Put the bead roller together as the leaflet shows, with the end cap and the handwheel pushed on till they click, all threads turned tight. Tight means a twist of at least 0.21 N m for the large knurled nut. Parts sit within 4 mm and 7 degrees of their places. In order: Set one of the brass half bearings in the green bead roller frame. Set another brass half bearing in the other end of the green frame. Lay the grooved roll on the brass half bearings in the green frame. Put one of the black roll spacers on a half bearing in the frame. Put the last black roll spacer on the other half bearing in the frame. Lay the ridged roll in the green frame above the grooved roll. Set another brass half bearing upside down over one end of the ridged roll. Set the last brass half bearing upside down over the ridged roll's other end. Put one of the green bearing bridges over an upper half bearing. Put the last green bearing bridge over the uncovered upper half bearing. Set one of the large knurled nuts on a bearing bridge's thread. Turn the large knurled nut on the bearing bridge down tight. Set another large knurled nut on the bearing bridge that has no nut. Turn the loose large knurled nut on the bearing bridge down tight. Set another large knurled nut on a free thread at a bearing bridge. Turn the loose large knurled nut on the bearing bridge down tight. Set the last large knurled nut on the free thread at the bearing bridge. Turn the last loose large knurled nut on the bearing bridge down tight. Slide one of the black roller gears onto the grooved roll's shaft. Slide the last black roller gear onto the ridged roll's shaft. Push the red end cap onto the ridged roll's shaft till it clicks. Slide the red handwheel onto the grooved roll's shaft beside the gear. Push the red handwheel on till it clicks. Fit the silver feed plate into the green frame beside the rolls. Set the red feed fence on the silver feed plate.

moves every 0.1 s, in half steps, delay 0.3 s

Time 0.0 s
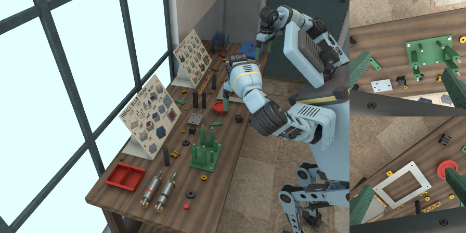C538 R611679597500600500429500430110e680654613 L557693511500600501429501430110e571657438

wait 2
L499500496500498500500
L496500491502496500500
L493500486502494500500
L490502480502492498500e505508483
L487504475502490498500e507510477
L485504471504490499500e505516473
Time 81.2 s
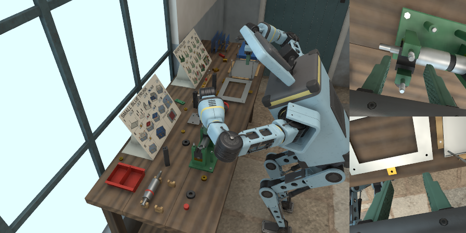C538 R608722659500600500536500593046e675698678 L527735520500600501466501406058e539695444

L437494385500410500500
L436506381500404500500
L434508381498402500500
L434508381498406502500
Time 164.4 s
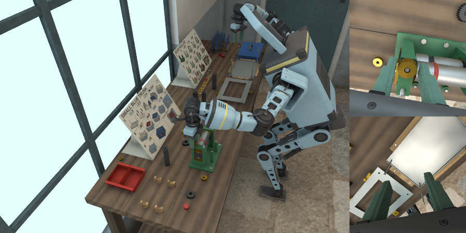C538 R600709715500600500584500554050e662686749 L507734491499600500540500592034e581702485

L500500500500506500500
Re500502500 L500500500500544500500e502492498
L500500500500588500500
L500500500500610500500
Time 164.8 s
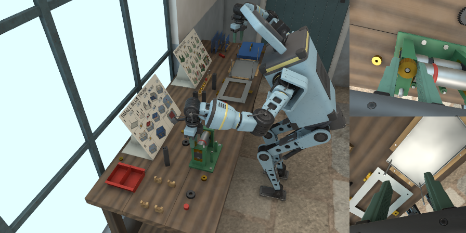C538 R600709715500600500584500554050e662686749 L507734491499600500539500592027e581702485

L500500500500612500500
L500500500500614500500
L500500500500614500500
L500500500500614500500
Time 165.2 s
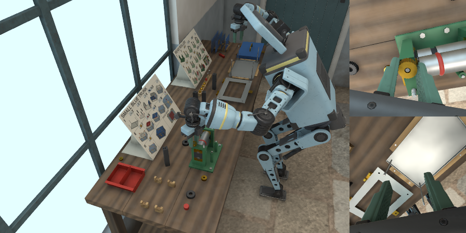C538 R601709715500600500584500554050e662686749 L507734491499600500581501559027e582701485

L498500500498616500500
L498500500498616500500
Re500502500 L498500500500614500500e502494498
L498500500500614500500
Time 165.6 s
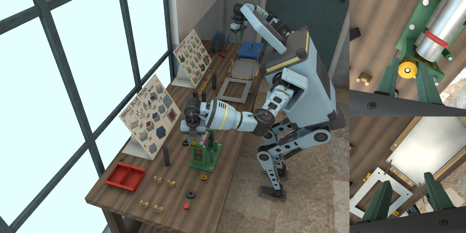C538 R601709715500600500584500554050e662686749 L508734491499600501595501468027e582702485

L498500500500614500500
L498500500500616502500
L498500502500616502500
L498500502500614500500
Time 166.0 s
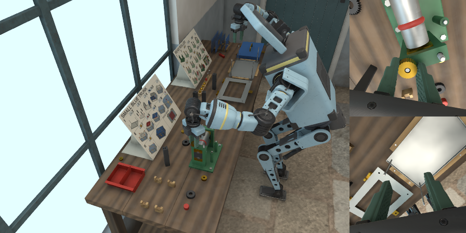C538 R601709715500600500584500554050e662686749 L508734491499600501538501408027e582701484

L498500502498614500500
L498500502500616502500
Re500500498 L498500502500616500500e500494500
L498500502500614500500
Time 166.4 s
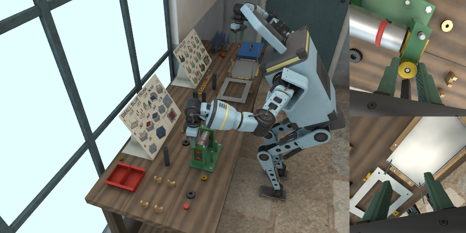C538 R601709715500600500584500554050e662686749 L508734491499600501455500410027e582702484

L497500504500614500500
L497500504500616502500
L497500504500616502500
L499500504500616500500
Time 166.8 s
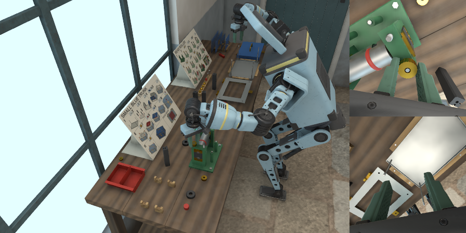C538 R601709715500600500584500554050e662686749 L507734491499600501403499475027e582701485

L499500504500614500500
L500500502500614500500e502496500
L500500502500616500500
L500500502500614500500
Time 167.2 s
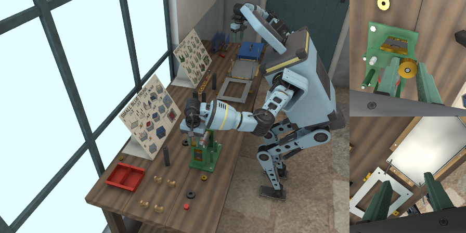C538 R600709715500600500584500554050e662686749 L507734491499600501418499557027e582702485

L500500502500584500500
L500500502500540500500
hold
hold
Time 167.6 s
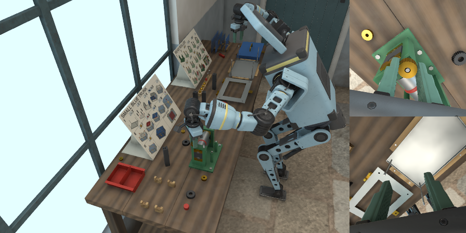C538 R600709715500600500584500554050e662686749 L507734491499600501486499599026e582701485

L500500502500500500510
L500500502500500500508
hold
L500500498500470500500
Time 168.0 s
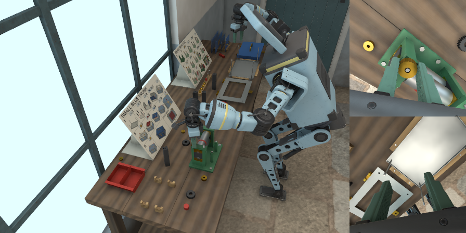C538 R600709715500600500584500554050e662686749 L507734491499600501496499600026e582701485

L500500498500424500500
L500500498500394500500
L500500500500386500500
Re500502500 L500500500500386500500e504494499
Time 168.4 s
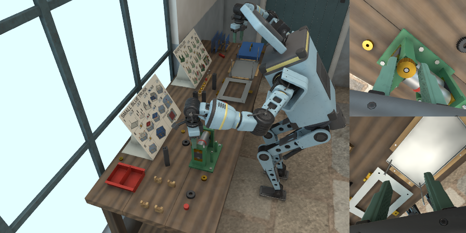C538 R600709715500600500584500554050e662686749 L507734491499600501488499599034e581701485

L500500500500384500500
L500500500500384500500
L502502500500386500500
L500500500500386500500
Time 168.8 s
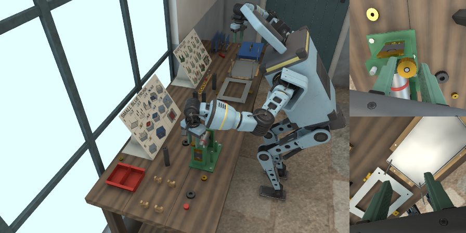C538 R600709715500600500584500554050e662686749 L507734491499600501413499550034e582701485

L500500500502386500500
L500500500502386500500
L500500500500386500500
L500500500500384500500
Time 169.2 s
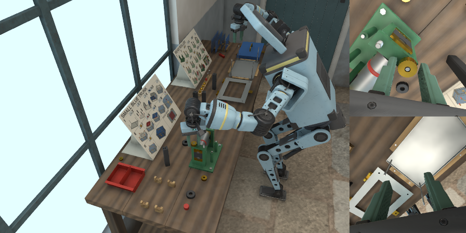C538 R600709715500600500584500554050e662686749 L507734491499600501403499478034e582701485

Re500500498 L500500502500386500500e502494498
L500500500500386500500
L500498500502386500500
L500502500502386500500
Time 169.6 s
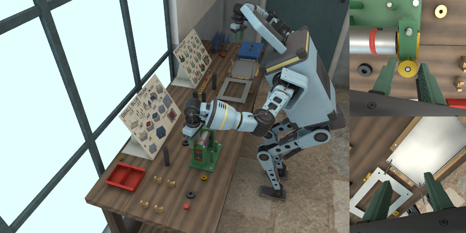C538 R600709715500600500584500554050e662686749 L507734491498600500463500407034e582701485

L500500500500384500500
L500500500500384500500
L500500500502386500500
L500500500502386500500
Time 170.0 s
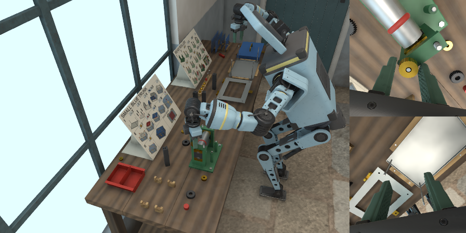C538 R600709715500600500584500554050e662686749 L507734491498600500545501411034e582701485

L500500500500386500500e502496502
L500500500500386500500
L500498500502386500500
L500500500500384500500
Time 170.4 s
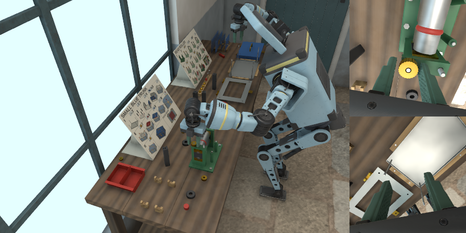C538 R600709715500600500584500554050e662686749 L507734491499600501594501465034e582702485

L500500500500384500500
L500500500500386500500
L500500500500404500500e504496501
L500500500500448500500
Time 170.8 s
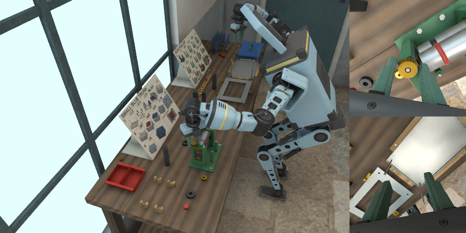C538 R600709715500600500584500554050e662686749 L507734491499600500582501557034e581702485

L500500500500484500481
L500502500500498500500
hold
hold
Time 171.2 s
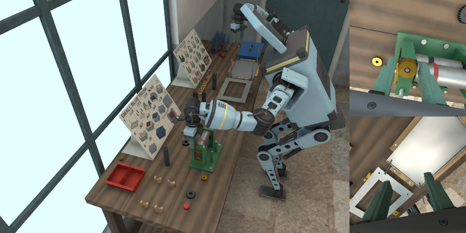C538 R600709715500600500584500554050e662685749 L507734491499600500540500592032e582701485

L500500500500518500500
L500500500500562500500
L500502500500598500500
L500502500500612500500
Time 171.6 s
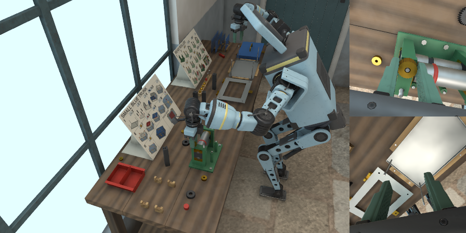C538 R600709715500600500584500554050e662685749 L507734491499600500540500592027e582701485

L500502500500614500500
L500502500500616500500
L500502500500616500500
Re500500498 L498502500500614500500e502494498
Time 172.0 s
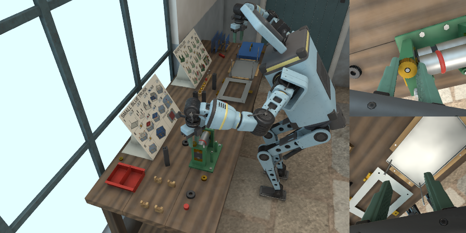C538 R601709715500600500584500554050e662685749 L507734491499600500590501543027e582702485

L498502500498614500500
L498502500500614502500
L498502500500614500500
L498502500500616500500
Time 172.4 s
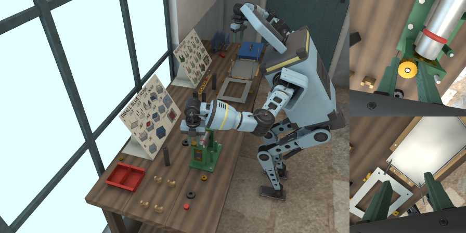C538 R601709715500600500584500554050e662686749 L508734491499600501592501460027e582701485

L498502500500616500500
L498502502500614502500
L498502502500614502500
Re500502500 L498502502498614500500e500494500
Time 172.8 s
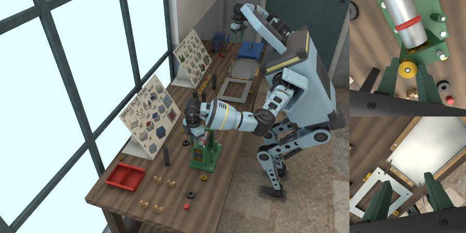C538 R601709715500600500584500554050e662685749 L508734491499600501530501404027e582702485

L498502502498616500500
L498502502500616502500
L498502502500614502500
L498502502500614502500
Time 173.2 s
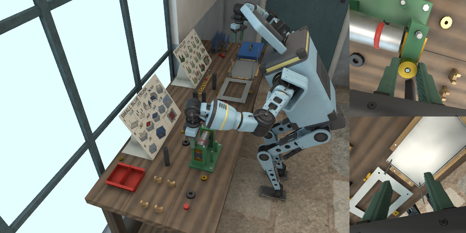C538 R601709715500600500584500554050e662686749 L508734491499600501457500410027e582701484

L497502504498616502500
L497502504498616502500
L497502504500616500500
Re500502500 L499502504500614500500e502494500
